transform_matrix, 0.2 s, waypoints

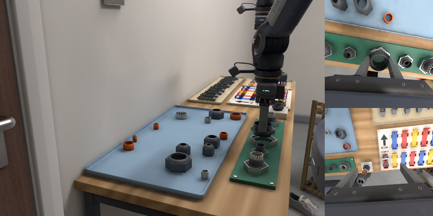R 372 -404 1056, 1 0 -100, 0 -100 0, 110. L 308 -18 887, 0 0 -100, 9 -100 0, 46. Base. Camera 240 806 1164, 39 -88 -28, -91 -41 -1
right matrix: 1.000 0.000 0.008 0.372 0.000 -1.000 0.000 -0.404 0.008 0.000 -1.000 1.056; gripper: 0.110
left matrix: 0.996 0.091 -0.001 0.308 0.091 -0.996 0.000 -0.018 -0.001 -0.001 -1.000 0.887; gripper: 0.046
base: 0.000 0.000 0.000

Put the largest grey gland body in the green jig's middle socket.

right matrix: 1.000 0.000 -0.001 0.372 0.000 -1.000 0.001 -0.404 -0.001 -0.001 -1.000 1.055
left matrix: 0.996 0.085 0.000 0.302 0.085 -0.996 0.000 -0.018 0.000 0.000 -1.000 0.873; gripper: 0.039
